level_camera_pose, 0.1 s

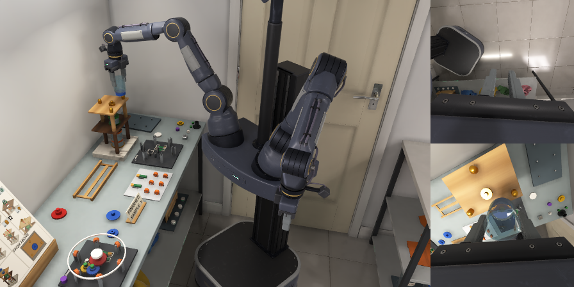R -445 787 1688, 0 100 0, 52 0 86, 57. L 229 839 828, 1 100 0, -35 0 -94, 22. Base. Camera 1165, 1 56 83, 100 -2 0
R389697672500600500552500586057 L557710457501600500465500406022 B500500500

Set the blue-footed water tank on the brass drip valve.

R380697668501600500547500588051
